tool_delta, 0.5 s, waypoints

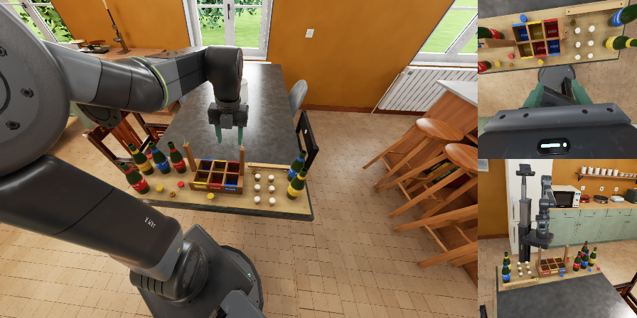R -30 352 404, -1 100 0, 99 1 -12, 56. Base. Head -49 48. Camera 763, 0 74 67, 100 0 0

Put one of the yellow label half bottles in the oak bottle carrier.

R536683579499500498500 B500500500 E501500
